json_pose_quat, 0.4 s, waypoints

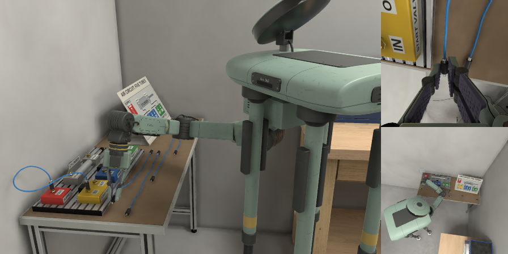R 326 539 866, -18 23 -96, -44 -89 -13, 13. Base. Camera -723 735 1462, 86 -40 -33, -43 -90 -2
{"arm": {"position": [0.326, 0.539, 0.866], "rotation": [0.092, -0.965, 0.216, 0.116], "gripper": 0.013}, "base": [0.000, 0.000, 0.000]}

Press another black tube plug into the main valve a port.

{"arm": {"position": [0.347, 0.535, 0.904], "rotation": [0.181, -0.982, 0.047, 0.004], "gripper": 0.000}}
